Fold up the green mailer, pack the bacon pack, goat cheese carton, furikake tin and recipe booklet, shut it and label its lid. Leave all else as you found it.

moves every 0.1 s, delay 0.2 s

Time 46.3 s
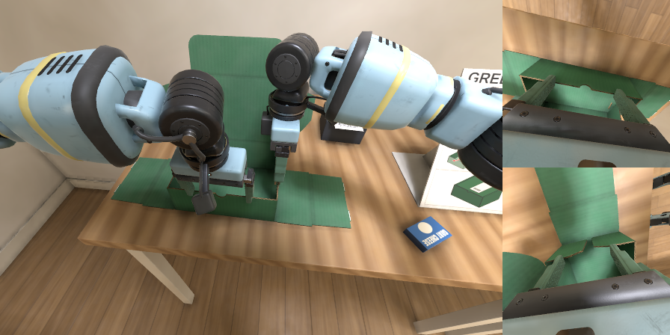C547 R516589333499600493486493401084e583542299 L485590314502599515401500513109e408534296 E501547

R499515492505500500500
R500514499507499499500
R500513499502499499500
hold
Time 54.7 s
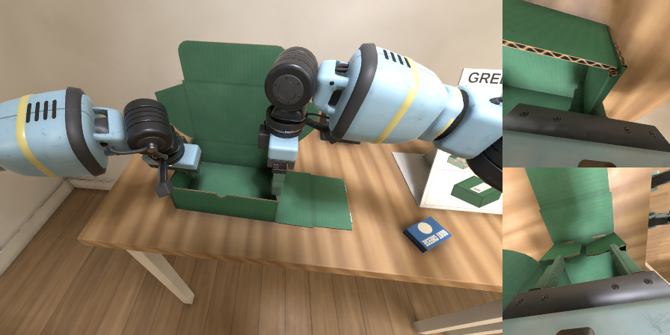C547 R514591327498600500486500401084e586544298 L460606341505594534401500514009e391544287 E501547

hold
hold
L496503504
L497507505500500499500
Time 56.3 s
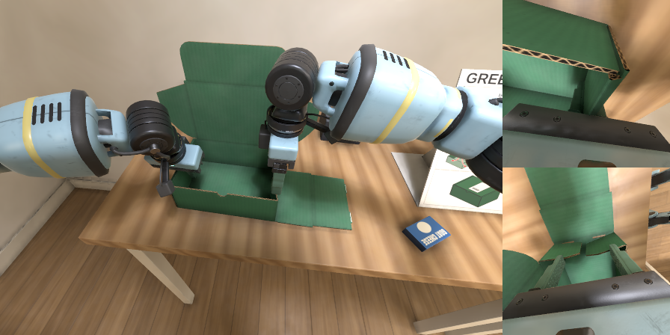C547 R515591328498600500485500401084e587544299 L460607343505594535401500515009e391545288 E501547

L500526505
hold
hold
hold
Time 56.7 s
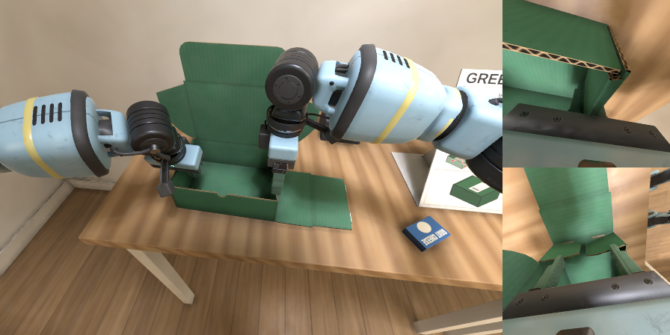C547 R515591328498600500485499401084e587544299 L460607343505594535401500515009e391545288 E501547

hold
hold
hold
hold
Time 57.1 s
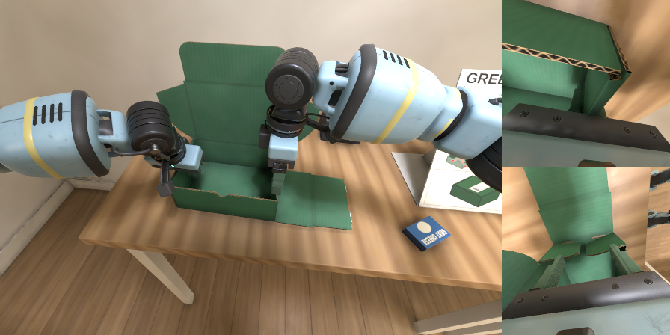C547 R515591328498600500485499401084e587544299 L460608343505594535401500515009e391545288 E501547

L500527505
L500529505
L500529505
hold
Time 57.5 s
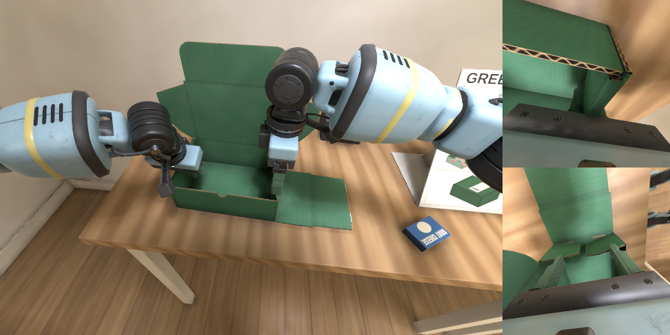C547 R515591328498600500485499401084e587544299 L460608343505594535401499515009e391545288 E501547

hold
hold
hold
hold
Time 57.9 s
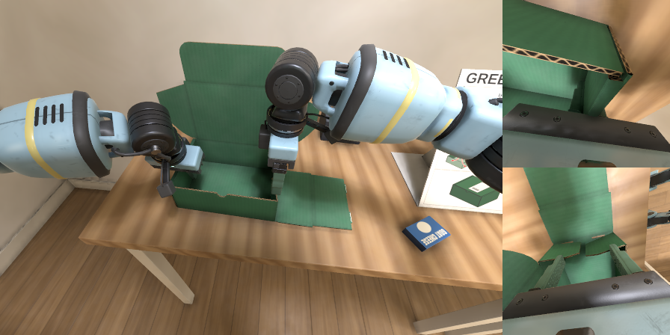C547 R515591328498600500485499401084e587544299 L460608343505594535401499515009e392545289 E501547

hold
L500528505499500499503
hold
hold
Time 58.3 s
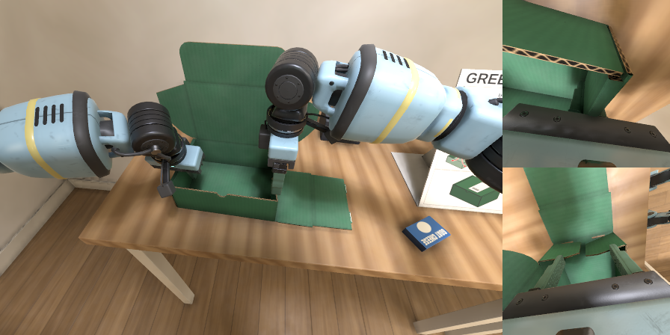C547 R515591328498600500485499401084e587544299 L460608343505594535401499515009e392545289 E501547

hold
L499526507
hold
hold
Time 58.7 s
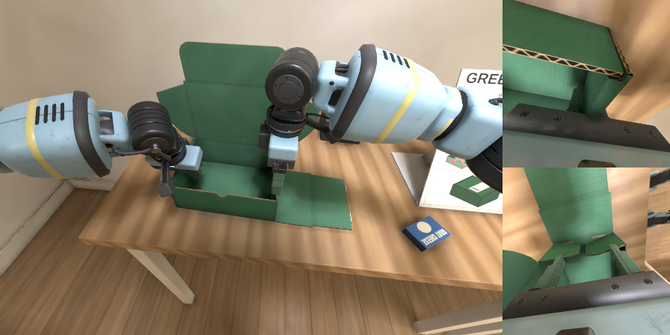C547 R515591328498600500485499401084e587544299 L461609343506594532401501516012e392545288 E501547

hold
hold
R512498502500507498490 L499515507502500501488
R522485501500516498474 L499506507
R529484501502522499500e525488491 L500504507
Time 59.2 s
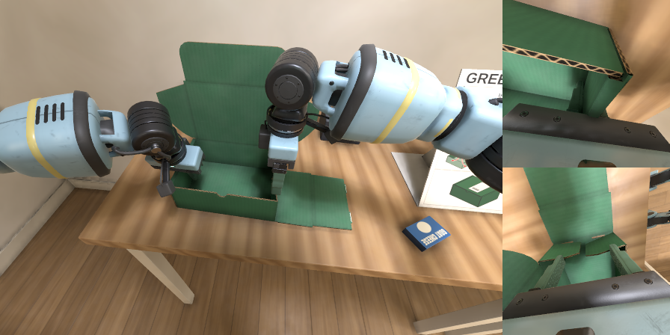C547 R515591327499600499484499401084e587544299 L461609342506595532401501516012e392545288 E501547

R533492497501527500474e528492489
R535499496500530500500
R535502497500530500483
R534504498500530500500 L499504501
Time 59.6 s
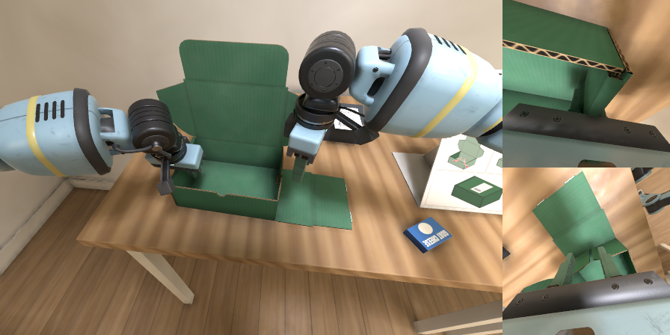C547 R526586326500600500455500411043e597541294 L460608343505595532401500516009e392545287 E501547

R533505497500530500489
R531507496500530500500
R530510496500530500493e524502483
R529513496499529500500
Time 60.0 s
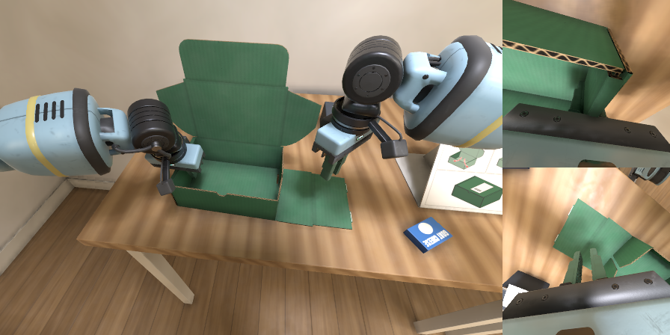C547 R543587324500600501417500445016e609542287 L461608343505594532401500516009e392545287 E501547

R528515496499529500500
R526518496500530500500
R524523496500529500491
R518535497500522500500
